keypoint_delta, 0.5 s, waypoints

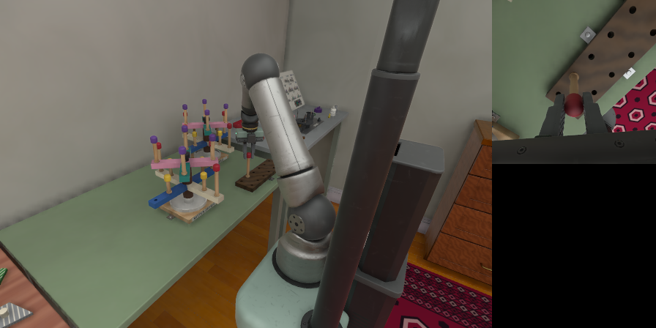R 29 492 1030, 0 100 0, 98 0 20, 21. Base. Camera 618, 2 46 89, 100 -4 0

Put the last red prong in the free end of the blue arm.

R494446493521500505480500497 B500500500
